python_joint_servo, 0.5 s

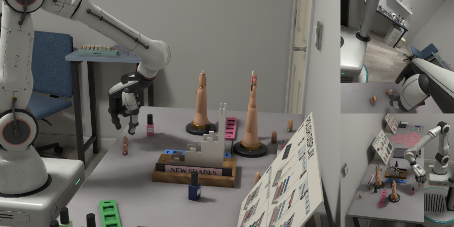R joints -34 3 121 10 89 -154, 286 298 72, 0 1 -100, -83 56 0, 25, tips 21 34 177, 22 99 178, 9 61 105, -14 57 93, -30 56 85. Torso joints 389. Base. Camera 696 -1104 627, -17 93 -33, 98 18 -1
arm.servo_j([-0.600, 0.060, 2.105, 0.170, 1.551, -2.681])
arm.gripper.move(0.025)
arm.move_thumb(0.021, 0.034, 0.177)
arm.move_index(0.022, 0.099, 0.178)
arm.move_middle(0.009, 0.061, 0.105)
arm.move_ring(-0.014, 0.057, 0.093)
arm.move_little(-0.030, 0.056, 0.085)
torso.move(0.389)
base.move(0.000, 0.000, 0.000)

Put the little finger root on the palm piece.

arm.servo_j([-0.598, 0.102, 2.138, 0.212, 1.474, -2.699])
arm.move_index(0.021, 0.098, 0.178)
arm.move_middle(0.009, 0.062, 0.106)
arm.move_ring(-0.014, 0.057, 0.092)
